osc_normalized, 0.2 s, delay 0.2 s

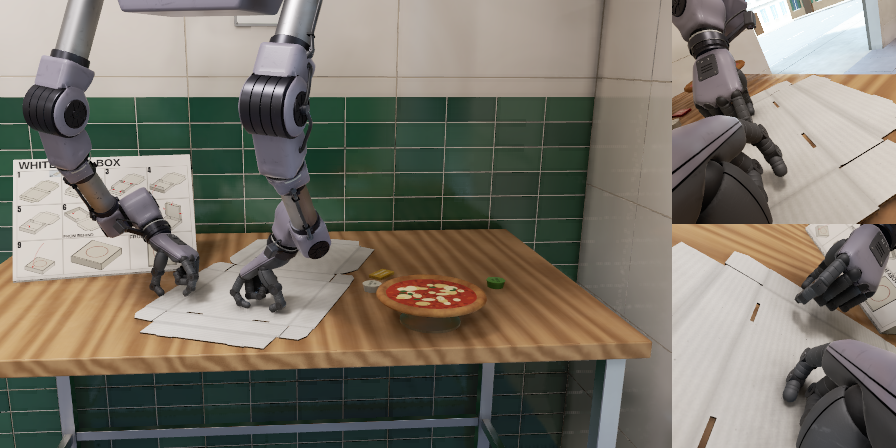R 71 -61 1, -3 -10 -99, 20 97 -11, 28, tips 14 16 111, 24 75 107, 5 44 74, -11 40 66, -27 37 59. L 60 135 13, -26 -11 -96, 3 99 -13, 39, tips 14 -8 114, 24 -80 113, 5 -44 74, -11 -40 66, -27 -38 60. Base. Camera -1080 -637 506, 91 33 -24, 34 -94 0

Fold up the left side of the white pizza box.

[0.000, 0.000, 0.000, 0.000, 0.000, 0.000, 0.01, 0.005, -0.002, 0.006, 0.000, 0.000, 0.000, 0.000, 0.000, 0.000, 0.000, 0.000, 0.000, 0.000, 0.000, 0.000, 0.000, 0.001, 0.017, 0.000, 0.000, 0.000, 0.53, 0.000, -0.003, -0.007, 0.000, 0.000, 0.000, 0.000, 0.000, 0.000, 0.000, 0.000, 0.000, 0.000, 0.000, 0.000, 0.000, 0.000, 0.000]
